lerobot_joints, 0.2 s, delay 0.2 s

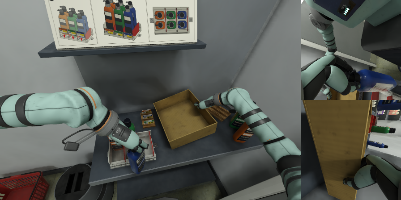R joints 20 54 -1 91 103 -76 -90, 539 -398 966, 76 -13 -64, -6 96 -26, 0, tips 13 31 105, 19 42 104, 3 43 105. L joints 85 52 -67 130 118 -60 -18, 292 -6 1084, 20 -15 -97, 54 84 -2, 23, tips 12 -21 104, 16 -57 105, 3 -57 105. Torso joints 300. Base. Head -11 38. Camera 115 -19 1436, 73 -15 -67, -19 -98 1
{"right_j1.pos": 20.0, "right_j2.pos": 54.0, "right_j3.pos": -0.6, "right_j4.pos": 91.1, "right_j5.pos": 102.6, "right_j6.pos": -76.2, "right_j7.pos": -89.8, "right_grip.pos": 0, "right_thumb_x.pos": 12.9, "right_thumb_y.pos": 31.4, "right_thumb_z.pos": 104.6, "right_index_x.pos": 18.8, "right_index_y.pos": 42.0, "right_index_z.pos": 104.1, "right_middle_x.pos": 3.1, "right_middle_y.pos": 43.1, "right_middle_z.pos": 104.6, "left_j1.pos": 84.8, "left_j2.pos": 52.4, "left_j3.pos": -66.8, "left_j4.pos": 130.4, "left_j5.pos": 117.9, "left_j6.pos": -60.3, "left_j7.pos": -18.3, "left_grip.pos": 28, "left_thumb_x.pos": 11.8, "left_thumb_y.pos": -21.4, "left_thumb_z.pos": 104.1, "left_index_x.pos": 16.4, "left_index_y.pos": -56.6, "left_index_z.pos": 105.3, "left_middle_x.pos": 2.7, "left_middle_y.pos": -57.0, "left_middle_z.pos": 104.7, "t1.pos": 299.7, "forward.pos": 0.0, "left.pos": 0.0, "turn_left.pos": 0.0, "pan.pos": -11.2, "tilt.pos": 37.8}

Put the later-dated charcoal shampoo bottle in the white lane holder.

{"right_j1.pos": 18.8, "right_j2.pos": 51.0, "right_j3.pos": 0.7, "right_j4.pos": 84.8, "right_j5.pos": 104.8, "right_j6.pos": -74.9, "right_j7.pos": -97.5, "right_grip.pos": 0, "right_thumb_x.pos": 16.2, "right_thumb_y.pos": 54.6, "right_thumb_z.pos": 94.5, "right_index_x.pos": 16.0, "right_index_y.pos": 29.5, "right_index_z.pos": 97.5, "right_middle_x.pos": 4.2, "right_middle_y.pos": 33.6, "right_middle_z.pos": 98.9, "left_j1.pos": 84.9, "left_j2.pos": 52.5, "left_j3.pos": -66.7, "left_j4.pos": 130.5, "left_j5.pos": 118.0, "left_j6.pos": -60.3, "left_j7.pos": -18.2, "left_grip.pos": 9, "left_thumb_x.pos": 15.7, "left_thumb_y.pos": -59.4, "left_thumb_z.pos": 85.1, "left_index_x.pos": 16.5, "left_index_y.pos": -29.3, "left_index_z.pos": 93.4, "left_middle_x.pos": 3.8, "left_middle_y.pos": -42.5, "left_middle_z.pos": 98.1, "t1.pos": 299.8, "forward.pos": 0.1, "left.pos": 0.0, "turn_left.pos": 0.0, "pan.pos": -11.2, "tilt.pos": 37.8}
